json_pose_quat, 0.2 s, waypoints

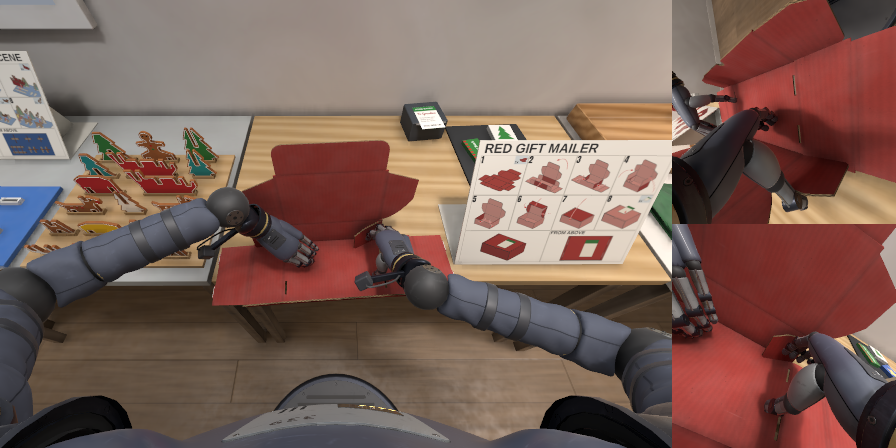R 451 -90 835, 24 19 -95, 96 8 25, 78, tips 15 1 125, 21 93 126, 3 95 126, -12 94 122, -27 93 108. L 484 122 837, 59 -4 -80, 57 72 39, 96, tips 14 21 118, 16 -117 117, 4 -116 120, -12 -112 119, -28 -109 99. Base. Head 0 56. Camera 120 1 1449, 57 0 -82, 0 -100 0
{"right": {"position": [0.451, -0.090, 0.835], "rotation": [0.023, 0.662, 0.734, 0.153], "gripper": 0.078, "thumb": [0.015, 0.001, 0.125], "index": [0.021, 0.093, 0.126], "middle": [0.003, 0.095, 0.126], "ring": [-0.012, 0.094, 0.122], "little": [-0.027, 0.093, 0.108]}, "left": {"position": [0.484, 0.122, 0.837], "rotation": [0.297, 0.360, 0.879, 0.098], "gripper": 0.096, "thumb": [0.014, 0.021, 0.118], "index": [0.016, -0.117, 0.117], "middle": [0.004, -0.116, 0.120], "ring": [-0.012, -0.112, 0.119], "little": [-0.028, -0.109, 0.099]}, "base": [0.000, 0.000, 0.000], "head": [0.000, 0.969]}

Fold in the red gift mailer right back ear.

{"right": {"position": [0.450, -0.135, 0.837], "rotation": [0.020, 0.657, 0.734, 0.169], "gripper": 0.096, "thumb": [0.015, -0.009, 0.124], "index": [0.021, 0.100, 0.126], "middle": [0.003, 0.106, 0.125], "ring": [-0.012, 0.103, 0.122], "little": [-0.027, 0.101, 0.104]}, "left": {"position": [0.485, 0.124, 0.828], "rotation": [0.297, 0.361, 0.877, 0.115], "thumb": [0.016, 0.021, 0.118], "index": [0.021, -0.117, 0.117], "little": [-0.029, -0.109, 0.099]}}
